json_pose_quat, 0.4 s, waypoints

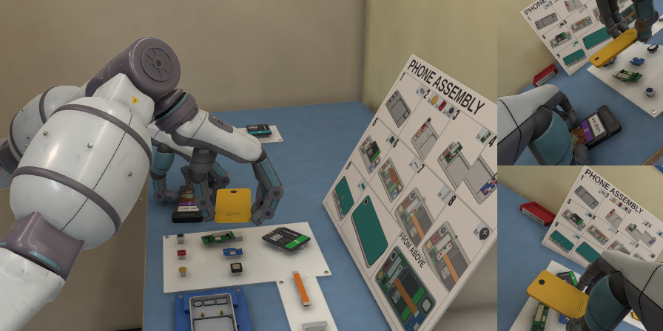R 680 -37 88, -1 0 -100, 100 -8 -1, 52, tips 22 21 153, 30 93 155, 6 94 154. L 612 171 4, 2 0 -100, -99 10 -2, 25, tips 24 -28 133, 25 -91 135, 8 -54 88. Base. Camera 634 -887 527, 8 91 -40, 99 -10 -4
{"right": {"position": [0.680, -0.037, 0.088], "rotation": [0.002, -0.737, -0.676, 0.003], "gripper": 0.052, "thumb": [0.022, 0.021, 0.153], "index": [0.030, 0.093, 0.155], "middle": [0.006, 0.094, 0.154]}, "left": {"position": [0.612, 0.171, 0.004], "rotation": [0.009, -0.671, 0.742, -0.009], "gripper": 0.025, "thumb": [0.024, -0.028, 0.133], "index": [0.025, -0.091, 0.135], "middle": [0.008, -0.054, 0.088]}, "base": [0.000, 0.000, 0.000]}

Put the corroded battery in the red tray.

{"right": {"gripper": 0.038, "thumb": [0.023, 0.027, 0.153], "index": [0.030, 0.088, 0.154], "middle": [0.006, 0.092, 0.154]}, "left": {"position": [0.611, 0.172, 0.010], "thumb": [0.024, -0.027, 0.133], "index": [0.025, -0.090, 0.135], "middle": [0.008, -0.054, 0.092]}}
